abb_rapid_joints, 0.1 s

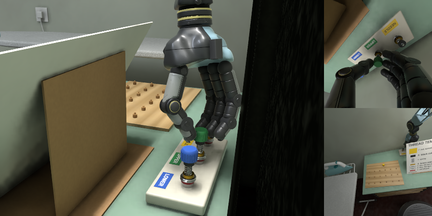R joints 3 45 5 98 -24 32 -21, 794 -40 854, 13 -16 -98, 76 65 0, 23, tips 0 -24 176, 30 19 177, 0 22 179, -30 20 177. Torso joints 496. Camera 843 -566 1077, -21 92 -34, 97 23 2
MoveAbsJ [3.3,44.5,4.9,97.7,-23.9,32.4,-20.9], vmax, fine, tool0;
g_MoveTo 22.8;
Set_thumb [0.0,-23.7,175.7];
Set_index [30.3,19.2,177.3];
Set_middle [0.0,22.4,178.6];
Set_ring [-30.3,19.6,177.0];
Set_torso [496.3];

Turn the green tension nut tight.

MoveAbsJ [3.4,44.5,5.1,97.7,-24.0,32.4,-21.4], vmax, fine, tool0;
g_MoveTo 8.1;
Set_thumb [0.0,-20.7,174.7];
Set_index [30.3,18.9,177.2];
Set_middle [0.0,19.4,177.6];
Set_ring [-30.3,19.5,177.1];
